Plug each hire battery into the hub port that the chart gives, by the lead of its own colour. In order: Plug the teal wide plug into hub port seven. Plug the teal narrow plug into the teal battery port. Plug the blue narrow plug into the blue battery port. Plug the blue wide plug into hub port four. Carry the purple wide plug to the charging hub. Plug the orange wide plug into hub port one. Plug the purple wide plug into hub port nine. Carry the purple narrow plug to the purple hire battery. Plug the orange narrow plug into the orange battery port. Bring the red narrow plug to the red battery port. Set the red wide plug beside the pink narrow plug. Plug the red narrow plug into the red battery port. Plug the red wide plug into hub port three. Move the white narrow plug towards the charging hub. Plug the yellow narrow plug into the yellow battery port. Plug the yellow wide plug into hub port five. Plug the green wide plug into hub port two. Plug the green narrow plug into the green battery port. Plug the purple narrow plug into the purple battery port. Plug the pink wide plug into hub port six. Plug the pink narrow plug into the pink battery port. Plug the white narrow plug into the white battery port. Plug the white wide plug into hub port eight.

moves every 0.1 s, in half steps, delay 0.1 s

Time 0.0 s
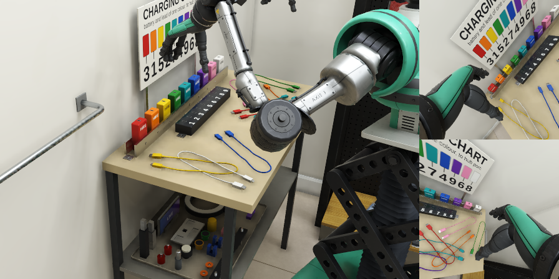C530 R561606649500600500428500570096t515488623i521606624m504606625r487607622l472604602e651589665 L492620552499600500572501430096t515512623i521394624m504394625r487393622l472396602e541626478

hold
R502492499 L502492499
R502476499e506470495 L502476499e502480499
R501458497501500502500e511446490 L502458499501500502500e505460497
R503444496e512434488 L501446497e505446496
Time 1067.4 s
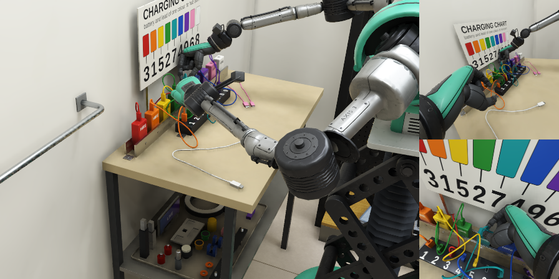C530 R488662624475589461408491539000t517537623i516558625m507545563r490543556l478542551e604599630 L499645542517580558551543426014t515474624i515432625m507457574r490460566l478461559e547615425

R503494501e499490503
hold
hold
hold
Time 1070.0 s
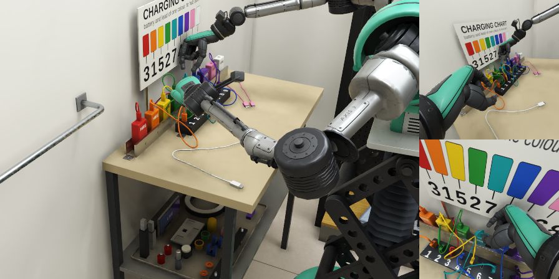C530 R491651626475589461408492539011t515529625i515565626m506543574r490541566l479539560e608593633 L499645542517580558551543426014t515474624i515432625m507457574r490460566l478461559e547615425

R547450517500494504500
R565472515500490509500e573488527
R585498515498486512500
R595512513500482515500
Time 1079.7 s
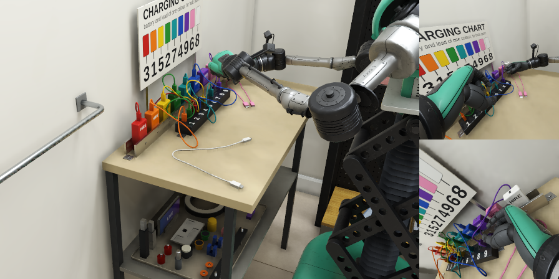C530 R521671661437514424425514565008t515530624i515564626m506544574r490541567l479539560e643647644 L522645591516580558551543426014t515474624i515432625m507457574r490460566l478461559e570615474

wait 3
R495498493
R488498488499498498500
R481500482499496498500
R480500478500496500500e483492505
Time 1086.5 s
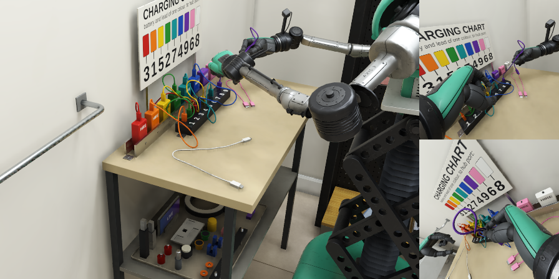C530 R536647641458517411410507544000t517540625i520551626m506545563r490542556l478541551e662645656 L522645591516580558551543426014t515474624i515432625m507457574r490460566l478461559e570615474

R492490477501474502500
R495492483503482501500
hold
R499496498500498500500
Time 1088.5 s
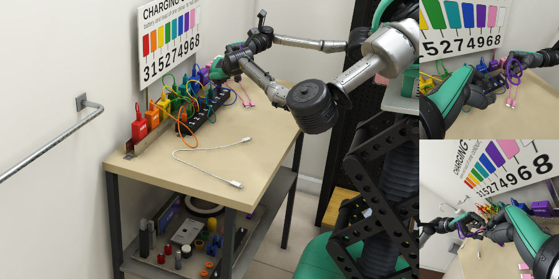C530 R529649628497517402400506504000t517540625i520551626m506545563r490542556l478541551e636639654 L524655613537574557581504442009t515470624i515436626m506456574r490460566l479461560e563621493

L502512525495490485500
L500506511
L502502504499498498500
hold
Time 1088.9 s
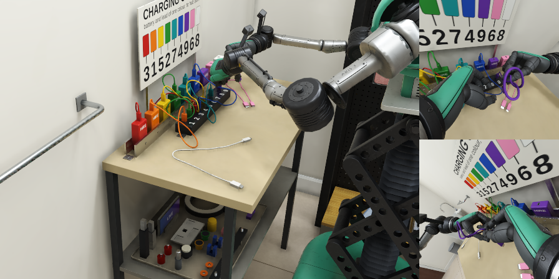C530 R529649628497517402400506504000t517540625i520551626m506545563r490542556l478541551e636639655 L524658618540571557585495447009t515471624i515436626m506456574r490460566l479461560e562623500

hold
hold
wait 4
L499498498
hold
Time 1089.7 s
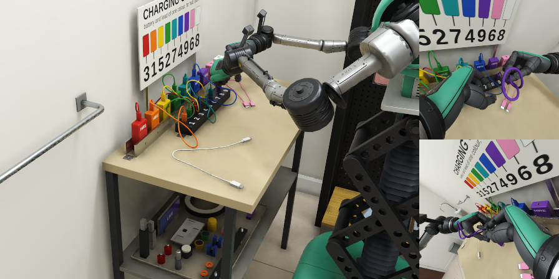C530 R529649628497517402400506504000t517540625i520551626m506545563r490542556l478541551e636639655 L524658618540571557585495448009t515471624i515436626m506456574r490460566l479461560e562624500

hold
hold
L505502507500498500500
L512506517499494498500
L519508524499490498500
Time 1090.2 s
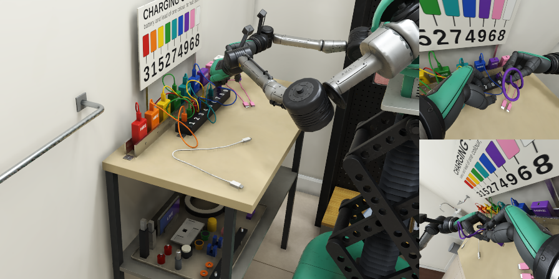C530 R529649628497517402400506504000t517540625i520551626m506545563r490542556l478541551e636639655 L524658618540571558585495448009t515471624i515436626m506456574r490460566l479461560e562624500

L521506528500490500500
L517502525
L513498520500498500500
L508498514500498500500
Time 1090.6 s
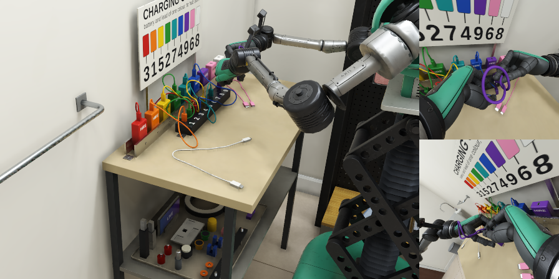C530 R529649628497517402400506504000t517540625i520551626m506545563r490542556l478541551e636639655 L528659624537571560588494453009t515471624i515436626m506456574r490460566l479461560e563626503

L507498510
hold
hold
hold
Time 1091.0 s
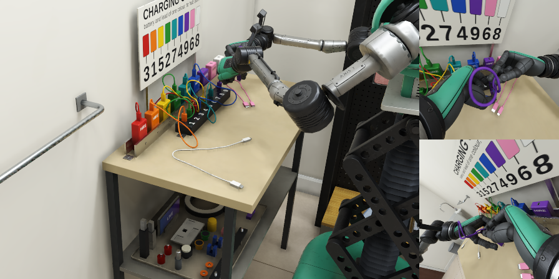C530 R529649628497517402400506504000t517540625i520551626m506545563r490542556l478541551e636639655 L529659626537571560588494454009t515471624i515436626m506456574r490460566l479461560e563627505

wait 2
Lt500494500i501506500
hold
Li501506500
Li500505500
Lt501490497i502511496m500500499r500500499l500500499
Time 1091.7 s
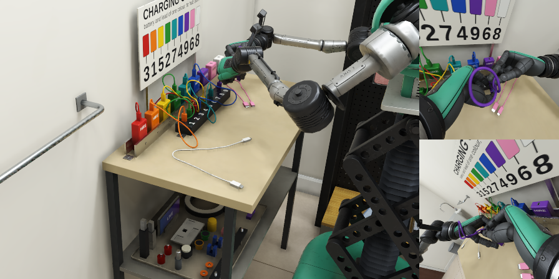C530 R529649628497517402400506504000t517540625i520551626m506545563r490542556l478541551e636639655 L529659626537571560588494454003t515466625i516440626m506456574r490460566l479461560e563627505

Lt502479492i503521491m500500497r500500497l501500497
Lt503471487i505527486
Li505526487m500500497r500500497l501499497
Li505527487m500500497r500500497l501500497
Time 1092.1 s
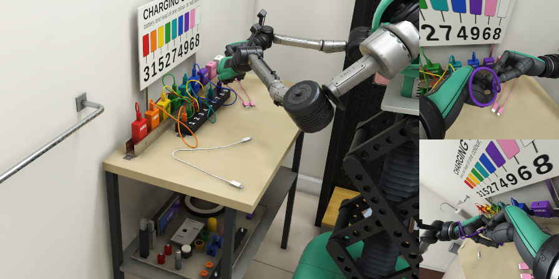C530 R529649628497517402400506504000t517540625i520551626m506545563r490542556l478541551e636639655 L529659626537571560588494454000t515465624i516443625m506456572r490460564l479461557e563627505

Lm500500497r500500497l500500498
Lm500500497r500500497l500500498
hold
Lm500500497r500499497l500499498
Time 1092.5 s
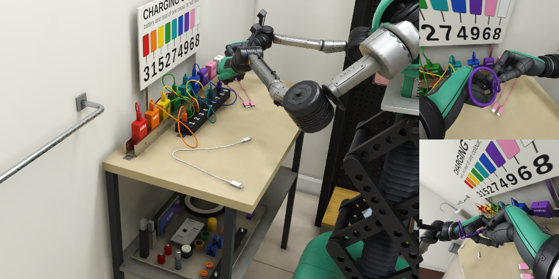C530 R529649628497517402400506504000t517540625i520551626m506545563r490542556l478541551e636639655 L529659626537571560588494454000t514464624i517443626m506456569r490460560l479461554e563627505

hold
Lt505473488m500500497l500499498
Rt500514495i500487495m500500501r500500501l500500501 Lm500500497r500499498
Rt499505497i499496498m500499505r500499502l500500503
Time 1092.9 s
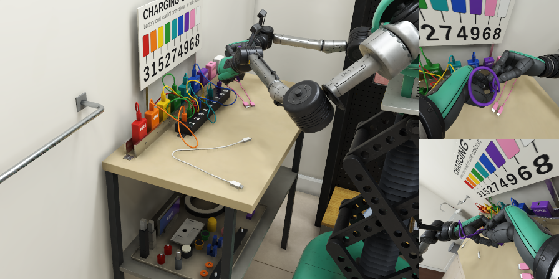C530 R529649628497517402400506504000t517540625i520551626m506545563r490542556l478541551e636639655 L529659626537571560588494454000t514464624i517443626m506456566r490459558l479460552e563627505

Rt498495499i497507500m500501507r500498505l501498507
Rt498492499i497512500m500499509r500498508l500499505 Lt506473488m500499499r499498499l500499499
Rt499492499i496515499m500499507
Rt500495500i497511498r500500504l500500502
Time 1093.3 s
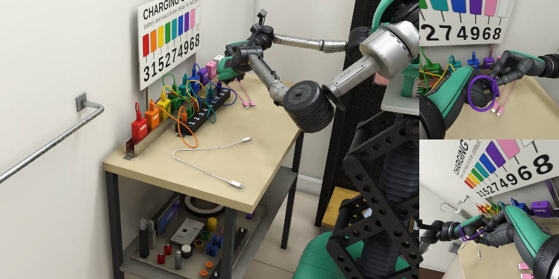C530 R529648628497517402400506504000t515535624i517555627m506545570r490540562l478540557e636639655 L529659626537571560588494454000t514464624i517443626m506456563r490458556l478459551e563627505

Ri498504499r500500502
Ri500500501
Rl501500501
Rt500501500
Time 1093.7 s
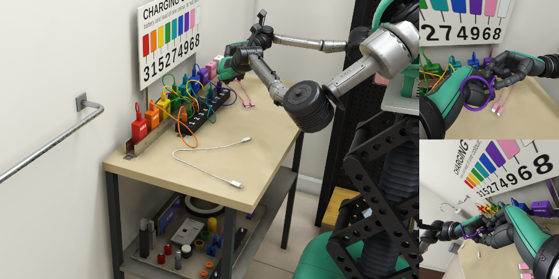C530 R529649628497517402400506504009t515530624i515564625m506544574r490540566l478540558e636639655 L529659626537571560588494454000t515464624i517443626m506455563r490457556l478458551e563627505

Rl500499501
Rl500499501
hold
R499500503
R500500509
R501498517
